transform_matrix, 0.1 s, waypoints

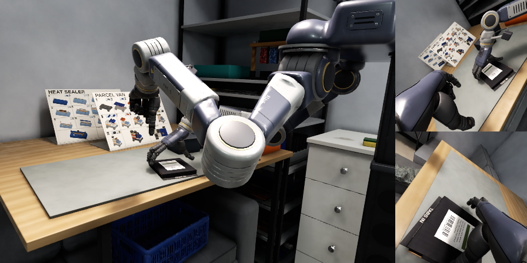R 558 129 34, 0 0 -100, 44 90 0, 96, tips 15 -36 107, 21 130 107, 4 130 108, -12 131 104, -30 124 84. L 466 330 221, 14 -10 -99, -80 57 -17, 50, tips 15 -2 124, 15 -91 125, 6 -43 74, -10 -40 66, -21 -39 59. Base. Camera -106 856 363, 59 -78 -20, -79 -61 4
right matrix: -0.899 0.438 -0.005 0.558 0.438 0.899 -0.002 0.129 0.004 -0.004 -1.000 0.034; gripper: 0.096; thumb: 0.015 -0.036 0.107; index: 0.021 0.130 0.107; middle: 0.004 0.130 0.108; ring: -0.012 0.131 0.104; little: -0.030 0.124 0.084
left matrix: -0.581 -0.802 0.140 0.466 -0.814 0.573 -0.099 0.330 -0.001 -0.172 -0.985 0.221; gripper: 0.050; thumb: 0.015 -0.002 0.124; index: 0.015 -0.091 0.125; middle: 0.006 -0.043 0.074; ring: -0.010 -0.040 0.066; little: -0.021 -0.039 0.059
base: 0.000 0.000 0.000

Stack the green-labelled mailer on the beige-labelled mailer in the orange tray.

right matrix: -0.899 0.438 -0.005 0.558 0.438 0.899 -0.002 0.129 0.004 -0.004 -1.000 0.024; thumb: 0.015 -0.036 0.106; little: -0.031 0.125 0.084
left matrix: -0.584 -0.800 0.138 0.466 -0.812 0.575 -0.102 0.331 0.002 -0.172 -0.985 0.220; gripper: 0.049; thumb: 0.016 -0.003 0.124
